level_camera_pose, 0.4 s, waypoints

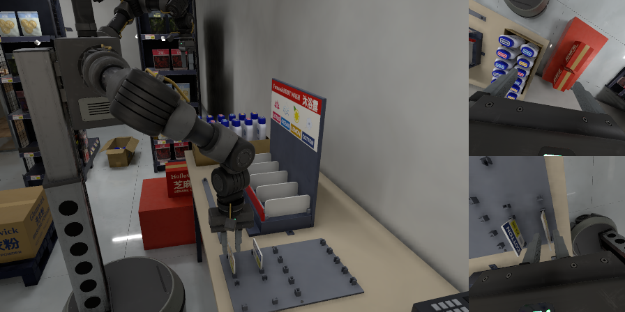R -16 541 667, -1 100 0, -97 -1 -23, 24. L -239 158 1601, 0 100 0, -43 0 90, 110. Base. Camera 607, -1 38 93, 100 1 0
R496635417499600500403499477024 L440539650500600500457500590110 B500500500

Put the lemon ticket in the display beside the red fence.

R496642417500600500403500477024 L440540650
